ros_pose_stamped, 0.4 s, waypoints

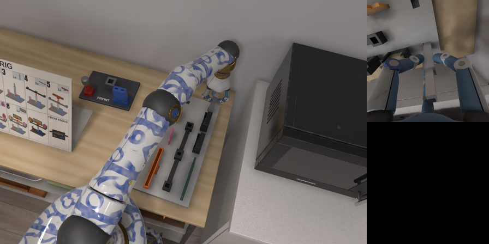R 682 -196 109, 0 -1 -100, 67 -74 1, 21, tips 0 -17 146, 16 10 146, -18 10 146. Base. Camera 20 -177 1018, 49 6 -87, 27 -96 8
pose: {position: {x: 0.6817, y: -0.1960, z: 0.1094}, orientation: {x: 0.933, y: 0.359, z: 0.000, w: 0.004}}
gripper: {position: 0.0211}
thumb: {thumb_x: 0.0000, thumb_y: -0.0168, thumb_z: 0.1465}
index: {index_x: 0.0160, index_y: 0.0096, index_z: 0.1463}
middle: {middle_x: -0.0175, middle_y: 0.0102, middle_z: 0.1464}
base: {forward: 0.0000, left: 0.0000, turn_left: 0.000}

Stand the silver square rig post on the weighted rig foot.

pose: {position: {x: 0.6819, y: -0.1959, z: 0.1149}, orientation: {x: 0.933, y: 0.360, z: 0.000, w: 0.004}}
gripper: {position: 0.0061}
thumb: {thumb_x: 0.0000, thumb_y: -0.0110, thumb_z: 0.1443}
index: {index_x: 0.0097, index_y: 0.0051, index_z: 0.1431}
middle: {middle_x: -0.0122, middle_y: 0.0064, middle_z: 0.1432}
base: {forward: 0.0000, left: 0.0002, turn_left: 0.000}
